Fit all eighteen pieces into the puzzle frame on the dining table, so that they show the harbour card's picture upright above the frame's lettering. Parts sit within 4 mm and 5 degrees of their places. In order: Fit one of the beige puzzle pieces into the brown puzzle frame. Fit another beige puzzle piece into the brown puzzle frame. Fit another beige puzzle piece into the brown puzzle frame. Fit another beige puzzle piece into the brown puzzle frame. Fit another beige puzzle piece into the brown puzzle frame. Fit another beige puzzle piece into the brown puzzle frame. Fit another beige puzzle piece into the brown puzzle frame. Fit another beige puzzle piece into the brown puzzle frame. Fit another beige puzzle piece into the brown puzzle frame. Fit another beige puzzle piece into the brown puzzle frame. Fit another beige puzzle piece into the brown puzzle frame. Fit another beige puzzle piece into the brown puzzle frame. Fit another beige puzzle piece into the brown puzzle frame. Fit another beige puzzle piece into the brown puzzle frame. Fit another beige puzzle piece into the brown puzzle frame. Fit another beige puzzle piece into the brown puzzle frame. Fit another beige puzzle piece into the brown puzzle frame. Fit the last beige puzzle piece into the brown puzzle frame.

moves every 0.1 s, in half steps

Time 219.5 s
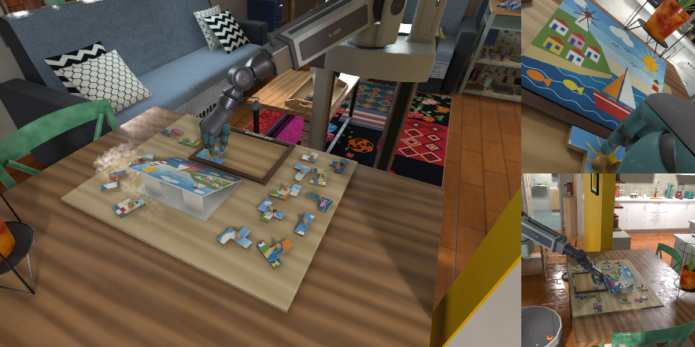C539 R463637451497600498429496429007t515530622i516568623m506536587r491531578l481532570e504580486

R502492501
R502482501
R506472495
R510468488500504500500
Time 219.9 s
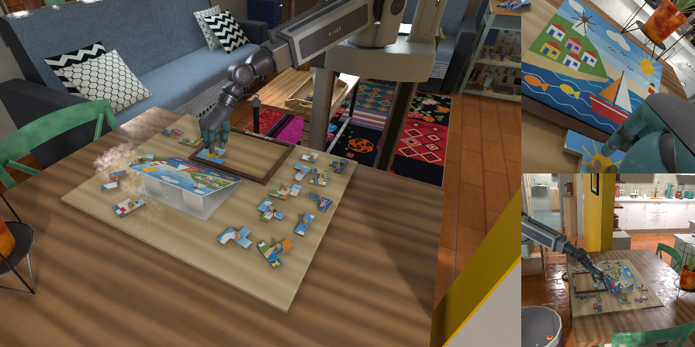C539 R463633451496600498429496429007t515529622i516566623m506536587r491531578l481532570e504577486

R522474469500510500500i499500500
R535484448500518500500
R548494425500524500500
R556498406499530497500
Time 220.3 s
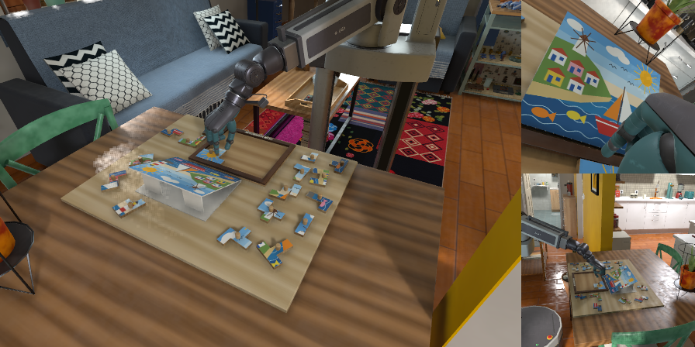C539 R469630441497600498421496438007t515529622i515566623m506536587r491531578l481532570e511574476

R559498393499534497500
R556498388499534497500
R549498383499536497500
R543500383499536497500
